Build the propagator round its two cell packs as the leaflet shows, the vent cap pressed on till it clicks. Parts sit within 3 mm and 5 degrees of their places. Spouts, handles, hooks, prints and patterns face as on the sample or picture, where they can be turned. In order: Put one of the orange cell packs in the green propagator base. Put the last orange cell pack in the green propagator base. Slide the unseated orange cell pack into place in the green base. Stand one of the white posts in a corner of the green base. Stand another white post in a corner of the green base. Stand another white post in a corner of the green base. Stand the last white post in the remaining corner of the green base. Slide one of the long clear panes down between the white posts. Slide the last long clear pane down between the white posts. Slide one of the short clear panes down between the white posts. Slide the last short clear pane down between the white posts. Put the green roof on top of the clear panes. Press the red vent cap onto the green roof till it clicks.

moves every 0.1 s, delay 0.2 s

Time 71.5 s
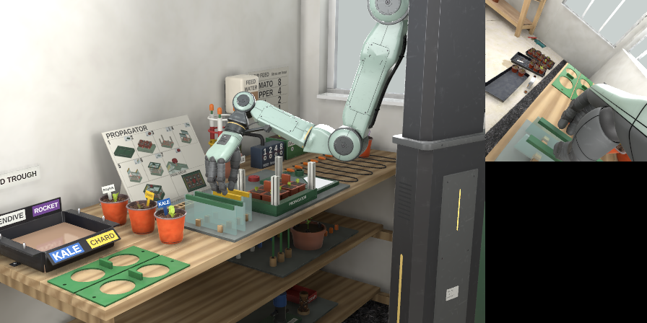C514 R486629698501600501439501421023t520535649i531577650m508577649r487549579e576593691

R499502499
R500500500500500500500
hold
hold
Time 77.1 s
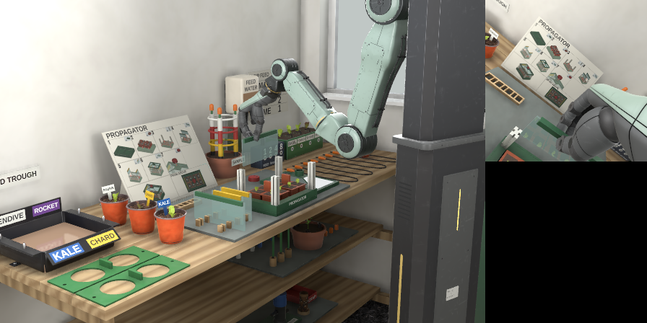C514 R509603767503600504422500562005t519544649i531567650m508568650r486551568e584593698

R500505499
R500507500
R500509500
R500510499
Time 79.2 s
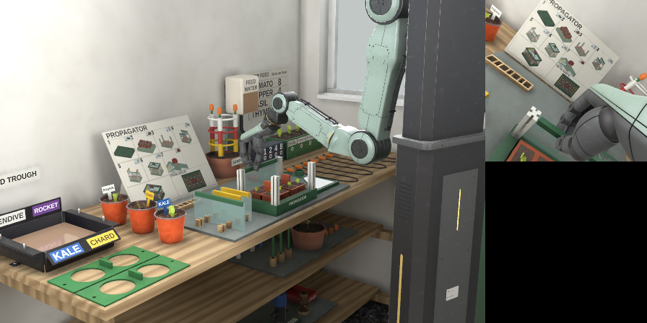C514 R508630767501600504423498564005t520544649i531568650m509568650r486552567e592596690

Rt501510497i499495498m499495498
R500500500t500499500i500499500m500499500
Ri500501500m500501500
hold
Rt500500499i500501500m500501500
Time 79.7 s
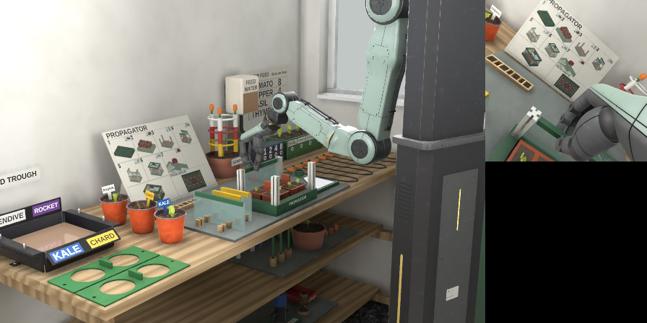C514 R508629767501600504423498564007t519543649i531568650m509569650r486552567e592596690

R500499500t500499500i500501500m500501500
R499493499500498500500t500495500i500505500m500505500r500500501
R498486497500496500500t500492500i500508500m500508500r500498505
R495481493499491500500t500494500i500506500m499506500r500499506
R491480488499486500500r500499506
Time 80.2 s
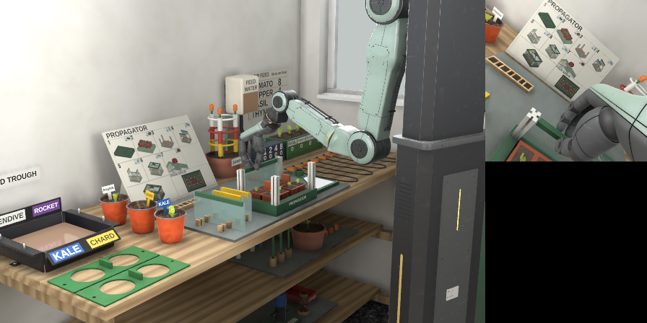C514 R508627766501600504422498562014t519540649i531572650m509573650r486552568e592596690

R488484485499483500500r500499506
R486490482499482500500r500499506
R485494480499482500500t500501500r500498505
R485497479499481500500
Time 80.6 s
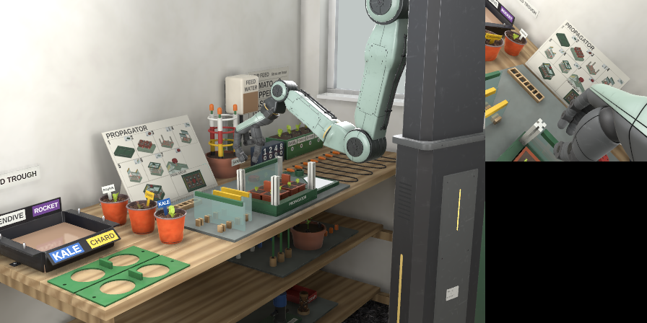C514 R504620761500600503410499544023t519535649i531576650m508577650r487550576e589595693

R485499480499481500500
R485500480499482501500
R485502479499482500500
R485503480499481500500
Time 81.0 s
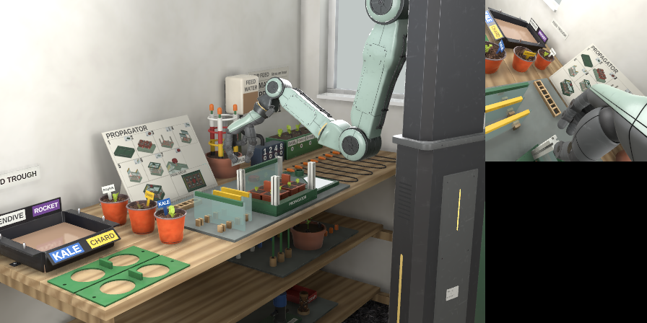C514 R497619752500600503401499517022t519536649i531576650m508577650r487548580e586594695

R485503480499481500500
R486504480499482500500
R486505480499482500500
R485505480499481500500
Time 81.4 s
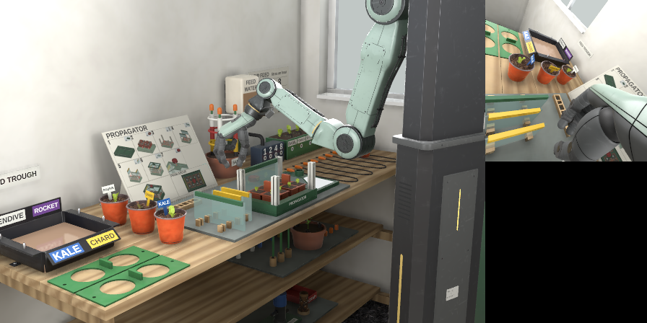C514 R491620742499600502401500488022t519536649i531576650m508577650r487548580e582593697

R485505480499481500500
R485506481499482500500
R486506480499482500500
R486506480500481500500
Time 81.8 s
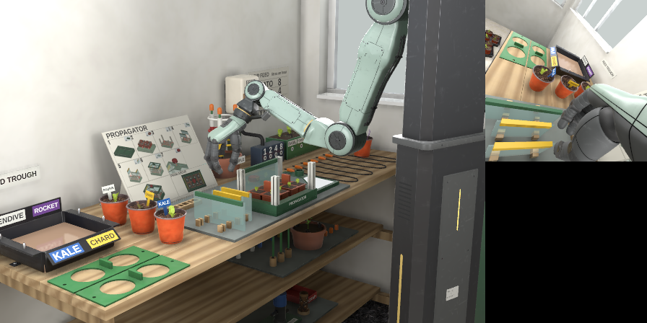C514 R484623733499600501408500460022t519536649i531576650m508577650r487548580e576591700

R485507481500481500500
R485509480499482500500
R485510480499483500500
R487512481500484500500
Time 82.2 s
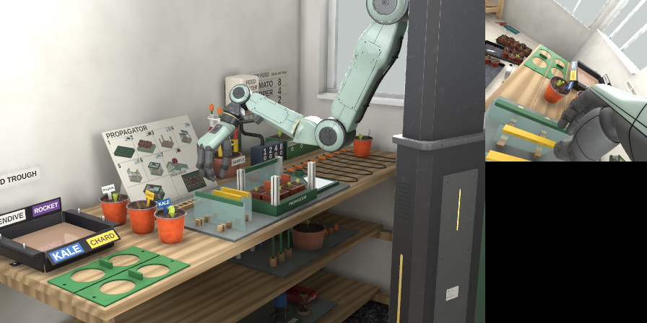C514 R478626725500600501423500436022t519536649i531576650m508577650r487548580e569589702

R490513486500489500500
R494512491500495500500
R498507496
hold
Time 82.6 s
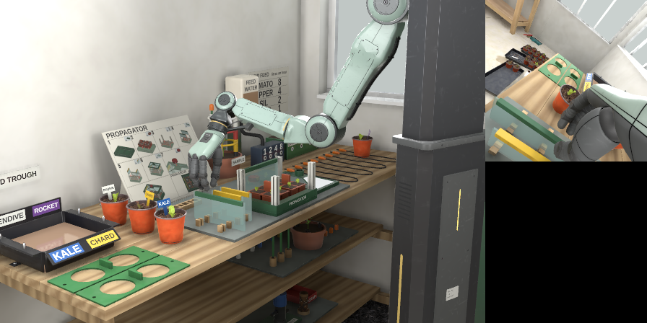C514 R472631717500600500438500422022t519536649i531576650m508577650r487548580e562586702

R500500501499500500500
hold
hold
R500504500
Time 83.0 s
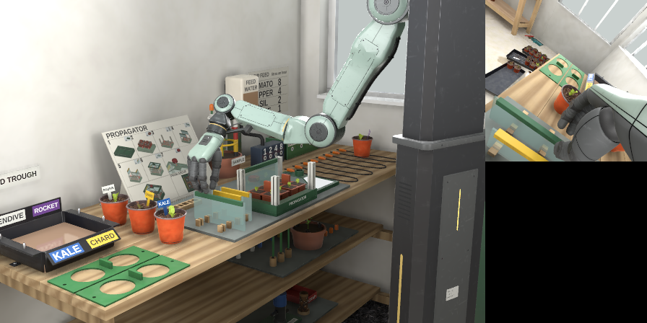C514 R472633717500600500438500421022t519536649i531576650m508577650r487548580e561585702

R500507499t500503500i500497500m500497500
R501510499t500506500i500494500m500494500
R501512500t500506500i500494500
R500510501t500506499i500493499m500494499
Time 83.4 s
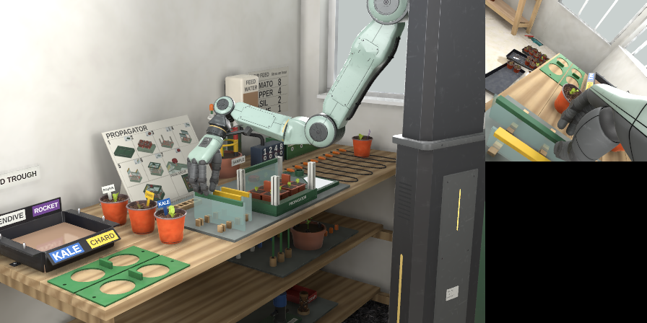C514 R472635717500600500438500421019t519537649i531575650m508576650r487548580e561586702

R500507500t500506499i500493499m500494499
R500504500t500505500i500494500m500494500
Rt500501500i499499500m500499500
Rt501508497i499498498m500498498r500500499
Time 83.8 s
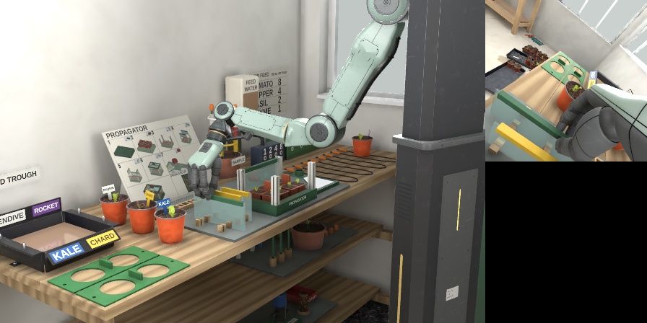C514 R472639717500600500438500421007t519542649i531568650m508569650r487548580e562586702

Rt502515494i498495497m500496496r500500496
Rt502519493i498492497m499493496
Rt502516494i498491497r500500496
Rm499492497r500500497
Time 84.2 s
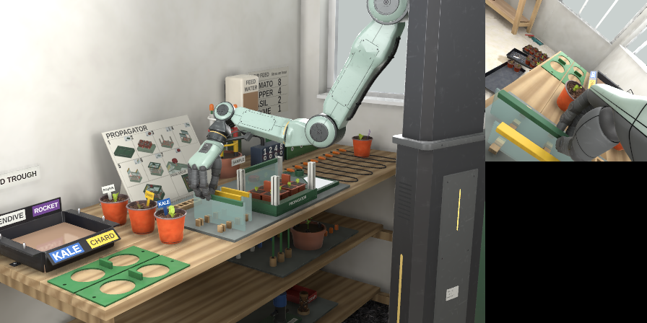C514 R472639717500600500438500421005t519544648i531568650m508569649r487548577e562586702

Rr500500497
R500499500r500501497
R500492500r500501497
R500483500
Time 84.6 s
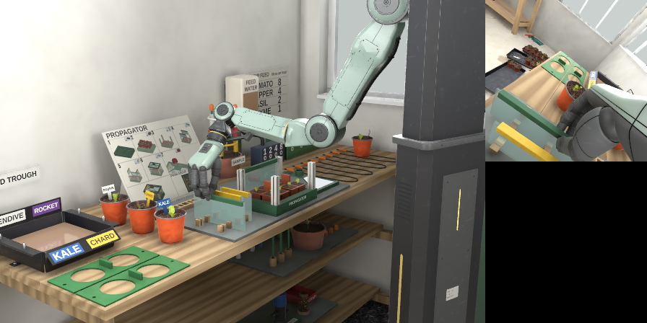C514 R472639717500600500438500421005t519544648i530568650m508568649r487548573e562586702

R500471500501501500500t502516495m500493497r500501497
R502461501500503500500
R506455503499508500500
R511454507499514499500r500501498
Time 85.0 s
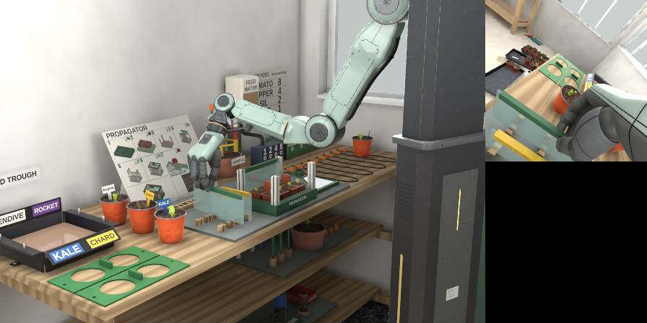C514 R472629717500600500437500422005t519544648i530568650m508568649r487550570e561586702

R517460510499517499500
R522467513499518499500
R526474515499519499500
R528479517499519499500
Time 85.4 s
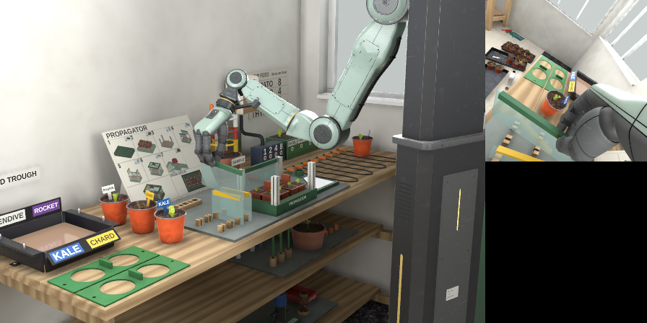C514 R478611720500600499422499437005t519544648i530568650m508568649r486551568e565587702

R530484518499518499500
R532487519500518499500
R533490519500519499500
R533493519499519500500
